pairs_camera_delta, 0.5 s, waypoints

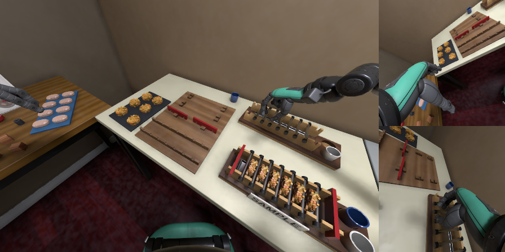R 297 -41 471, -3 64 77, -42 -70 58, 22, tips 15 29 124, 23 65 126, 6 66 126, -10 40 66, -21 39 60. L -404 -5 278, 0 67 74, -41 68 -61, 96, tips 15 12 123, 21 -106 124, 4 -106 125, -13 -107 122, -28 -104 102. Base. Camera 424, 0 -67 -74

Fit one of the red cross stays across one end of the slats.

R: position x=-193 y=-35 z=+47 rotation rx=-1.1 ry=+22.7 rz=+24.8 grip=-1 thumb thumb_x=+0 thumb_y=+0 thumb_z=+0 index index_x=+0 index_y=+0 index_z=+0 middle middle_x=+0 middle_y=+0 middle_z=+0 ring ring_x=+0 ring_y=+0 ring_z=-1 little little_x=+0 little_y=+0 little_z=+0 | L: position x=+0 y=+0 z=+0 | base forward=+0 left=+0 turn_left=+0.0
